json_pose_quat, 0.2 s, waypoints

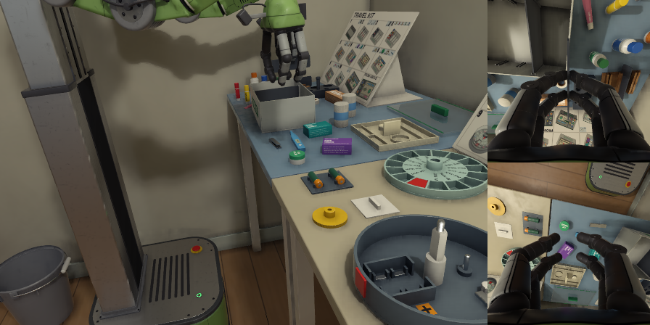R 434 -340 997, 0 0 -100, -22 97 0, 24, tips 18 -20 147, 18 20 147, -18 20 147, -18 -19 146. L 561 114 959, 1 1 -100, 0 100 1, 0, tips 18 6 146, 18 -8 146, -18 -7 146, -18 7 145. Base. Camera 246 -1069 1147, 10 91 -41, 98 -16 -11
{"right": {"position": [0.434, -0.340, 0.997], "rotation": [0.001, -0.112, 0.994, 0.002], "gripper": 0.024, "thumb": [0.018, -0.020, 0.147], "index": [0.018, 0.020, 0.147], "middle": [-0.018, 0.020, 0.147], "ring": [-0.018, -0.019, 0.146]}, "left": {"position": [0.561, 0.114, 0.959], "rotation": [0.007, -0.002, 1.000, 0.004], "gripper": 0.000, "thumb": [0.018, 0.006, 0.146], "index": [0.018, -0.008, 0.146], "middle": [-0.018, -0.007, 0.146], "ring": [-0.018, 0.007, 0.145]}, "base": [0.000, 0.000, 0.000]}

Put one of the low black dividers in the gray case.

{"right": {"position": [0.434, -0.339, 0.997], "rotation": [0.002, -0.112, 0.994, 0.002], "gripper": 0.025, "thumb": [0.018, -0.021, 0.146], "ring": [-0.018, -0.020, 0.146]}, "left": {"position": [0.535, 0.066, 0.959], "rotation": [0.003, 0.007, 1.000, 0.002], "thumb": [0.018, -0.008, 0.139], "index": [0.018, 0.012, 0.136], "middle": [-0.018, 0.011, 0.136], "ring": [-0.018, -0.011, 0.137]}}
